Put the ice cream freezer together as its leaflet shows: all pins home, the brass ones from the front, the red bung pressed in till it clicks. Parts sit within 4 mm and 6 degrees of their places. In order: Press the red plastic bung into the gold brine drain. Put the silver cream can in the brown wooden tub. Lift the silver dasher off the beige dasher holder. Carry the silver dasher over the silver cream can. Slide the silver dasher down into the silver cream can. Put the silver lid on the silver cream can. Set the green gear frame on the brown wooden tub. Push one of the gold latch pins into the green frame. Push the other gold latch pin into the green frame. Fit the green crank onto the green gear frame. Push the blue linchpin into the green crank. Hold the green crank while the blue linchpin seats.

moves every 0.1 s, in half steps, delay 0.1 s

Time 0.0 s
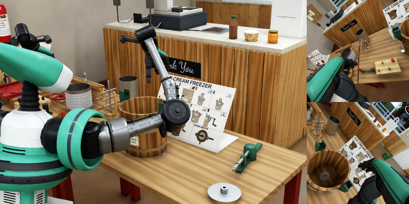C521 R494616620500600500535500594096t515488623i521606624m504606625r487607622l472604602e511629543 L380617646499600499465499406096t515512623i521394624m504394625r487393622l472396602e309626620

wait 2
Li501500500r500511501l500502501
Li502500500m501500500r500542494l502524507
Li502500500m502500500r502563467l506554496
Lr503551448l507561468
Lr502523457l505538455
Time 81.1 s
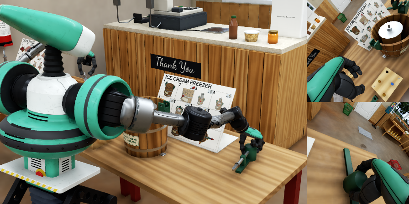C521 R595700613499600500594501535048t515516624i524579625m506579625r490541558l479541553e528631533 L415628677484598492413482455024t515473625i524433625m506433626r490460566l478461560e337614633

R499428502r499501499l500501498
R497414500
R494408501
R492400501501498498500r500501499
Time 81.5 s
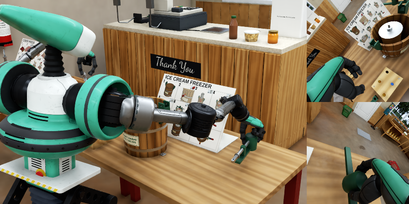C521 R594682613500600501594500535047t516516625i524579625m505578625r490542557l478542551e531625528 L415628677485598492413482455024t515473625i524433625m506433626r490460566l478461560e337614633

R486394501503496497500
R476386504505494494500
R465384505506492492500
R454386506509488489500
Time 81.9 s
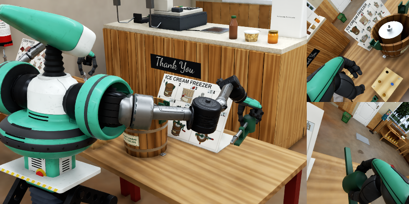C521 R589659614506600506592492539047t516516625i524579625m505578625r490542556l478542551e534619521 L415628677484598492413482455024t515473625i524433625m506433626r490460566l478461560e337614633

R442392507510484488500
R430400509511482486500
R419408513510478485500
R411416517508476484500
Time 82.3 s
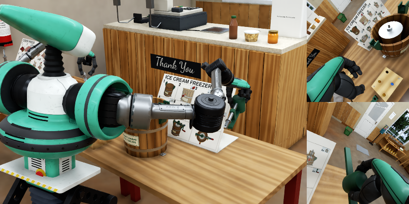C521 R574639617516597515583478551047t516516625i524579625m505578625r490542556l478542551e536614513 L415628677484598492413482455024t515473625i524433625m506433626r490460566l478461560e337614633

R404426519507474482500t502539487r500501500
R398436522504472483500
R394446524501470483500
R390454526498468483500
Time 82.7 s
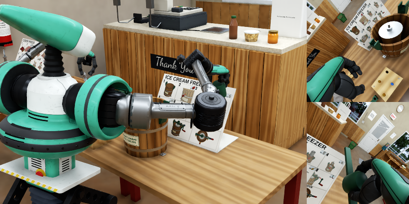C521 R552628622526594522567466566047t516516625i524579625m505578625r490543556l478542551e536612512 L415628677484598492413482455024t515473625i524433625m506433626r490460566l478461560e337614633

R389462527494466485500
R388468529490466490500
R389476530486464491500
R391480532485462493500t501539488
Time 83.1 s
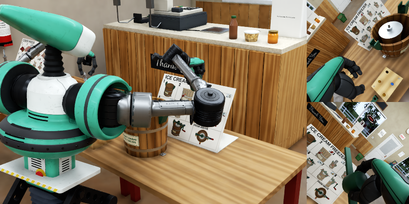C521 R528623629528593522544467584047t516516625i524578625m505578625r490543556l478542551e536611520 L414628677484598492413482455024t515473625i524433625m506433626r490460566l478461560e337614633

R391484532484462494500
R389488533483462499500
R390496536479460503500
R394500537476458506500
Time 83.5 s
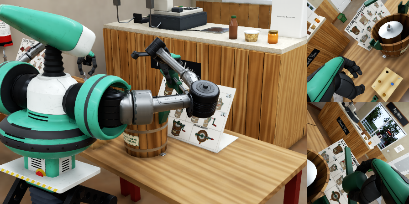C521 R507622636524596517520478595047t516516625i524578625m505578625r490543556l478542551e532609534 L414628677484598492413482455024t515473625i524433625m506433626r490460566l478461560e337614633

R394506537477458509500
R400512536477460512500
R409522534479462513500
R434530526484472510500
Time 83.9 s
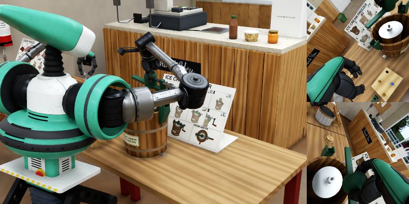C521 R483628645511599503488498599047t516516625i524578625m505578625r490543556l478542551e525608549 L414628677485598492413482455024t515473625i524433625m506433626r490460566l478461560e337614633

R467536512492486506500t500539487m501482494
R492528501
R501510496
R501498496500500500500
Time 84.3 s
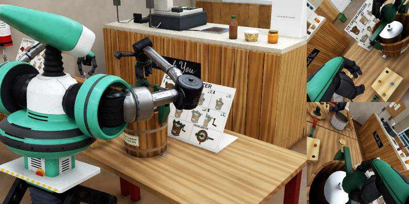C521 R481633645509600502485500599047t513516624i525578625m507578625r490543556l478542551e523611551 L415628677485598492412482455024t515473625i524433625m506433626r490460566l478461560e337614633

hold
hold
hold
hold
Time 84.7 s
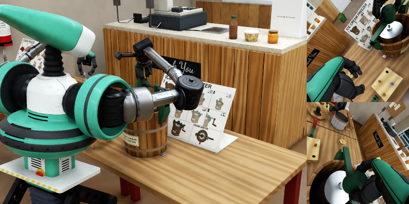C521 R481633645509600502484500599047t513516624i525578625m507579625r490543556l478542551e523611551 L414628677485598492413483455024t515473625i524433625m506433626r490460566l478461560e337614633

R498492496t504539487m500481494
hold
hold
hold
R500500500497504497500
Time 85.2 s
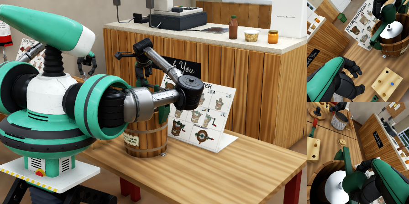C521 R481633645509600502485500599047t514516624i525578625m507579625r490543556l478542551e523611551 L414628677485598492413483455024t515473625i524433625m506433626r490460566l478461560e337614633

R499508502497506495500
R497506503498504496500t505539487
hold
hold
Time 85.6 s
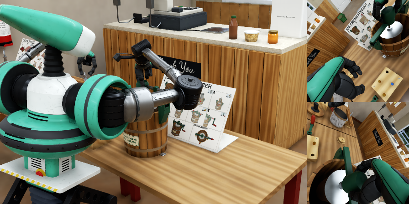C521 R481635646511599500488501599048t515516625i525578625m507578625r490543556l478542551e523611552 L414628677485598492413482455024t515473625i524433625m506433626r490460566l478461560e337614633

hold
R501494496498498499500
R501498496497496500500
R500502497
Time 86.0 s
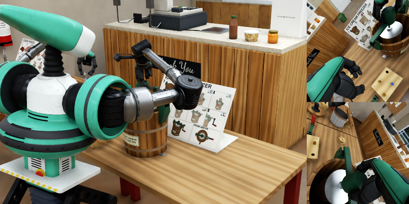C521 R481636646510599499486502599048t516516625i525578625m507578625r490543556l478542551e523611552 L414628677485598492412483455024t515473625i524433625m506433626r490460566l478461560e337614633

R498504499
R498502499
hold
R500494497
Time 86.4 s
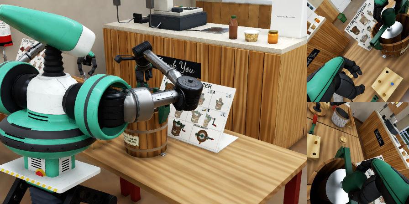C521 R481637646510599499486503599048t516516625i525579625m507578625r490543556l478542551e523612552 L414628677485598492412483455024t515473625i524433625m506433626r490460566l478461560e337614633

hold
R498492499
R498486499
R498480499
R498482499
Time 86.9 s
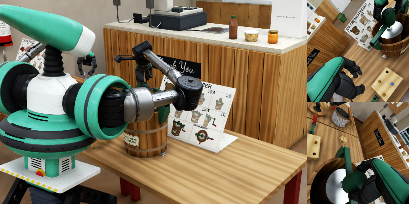C521 R481636646510599499486503599048t516516625i525579625m507578625r490543556l478542551e523611552 L414628677485598492413482455024t515473625i524433625m506433626r490460566l478461560e337614633

hold
hold
R500496497500498500500
R500498497500496500500
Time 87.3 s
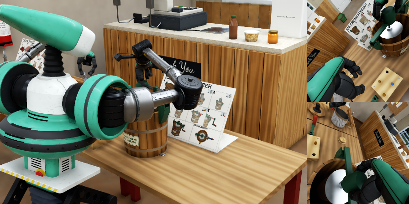C521 R481636646510599499485502599048t516516625i525579625m507578625r490543556l478542551e523611552 L414628677485598492413483455024t515473625i524433625m506433626r490460566l478461560e337614633

R498502499
R498504499
Rt504539487i496479495m499481494
hold
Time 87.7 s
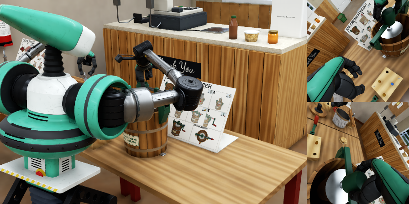C521 R481637646510599499484502599048t516516625i525579625m507578625r490543556l478542551e523612551 L414628677485598492413483455024t515473625i524433625m506433626r490460566l478461560e337614633

hold
R498486499
R498478499
hold
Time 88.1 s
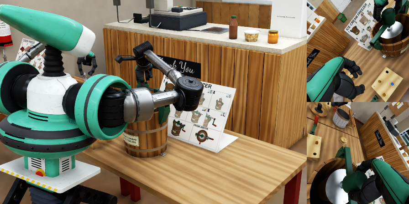C521 R481636646510600499484502599048t516516625i524579625m506578625r490543556l478542551e523611551 L414628677485598492413482455024t515473625i524433625m506433626r490460566l478461560e337614633

hold
hold
hold
R498492499500498497500t501539487i498479496
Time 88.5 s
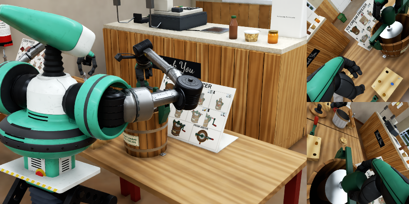C521 R481636646510599499484502599048t518516625i523579625m506578625r490543556l478542551e523611552 L414628677485598492413483455024t515473625i524433625m506433626r490460566l478461560e337614633

R498492499501494496500
R498492499501494496500
R497494497498494496500
hold
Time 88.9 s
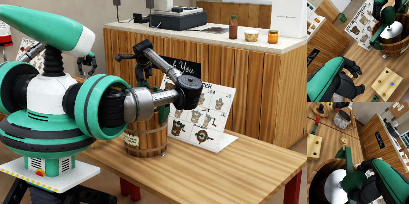C521 R481635646513599500480503598048t517516625i524579625m506578625r490543556l478542551e523611552 L414628677485598492413483455024t515473625i524433625m506433626r490460566l478461560e337614633

hold
Rt500539487
hold
hold
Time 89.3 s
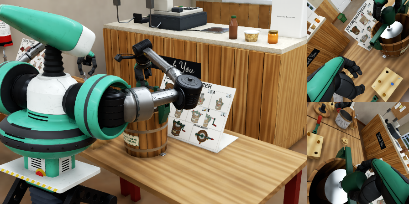C521 R481635646513599500479503598048t516516625i524579625m506578625r490543556l478542551e523611552 L414628677485598492413483455024t515473625i524433625m506433626r490460566l478461560e337614633

R501496498500502500500
R501500498
R500502497
R498502499500500500500
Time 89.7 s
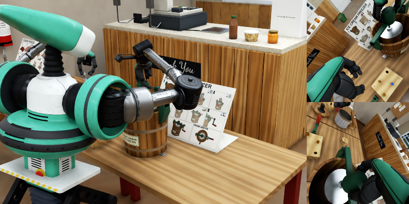C521 R482637646512599500480503598048t516516625i524579625m506578626r490543556l478542551e523611552 L414628677485598492413483455024t515473625i524433625m506433626r490460566l478461560e337614633

R498500499
hold
hold
R498490499
